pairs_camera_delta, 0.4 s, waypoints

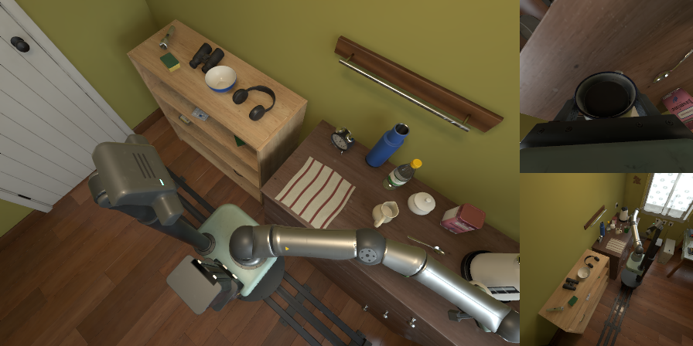R 680 414 808, 31 19 93, -25 -93 27, 80. Base. Camera 1844, -2 -40 -92

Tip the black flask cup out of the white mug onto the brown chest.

position x=+2 y=+15 z=+13 rotation rx=+16.6 ry=+12.4 rz=+17.7 grip=-10 | base forward=+0 left=+0 turn_left=+0.0
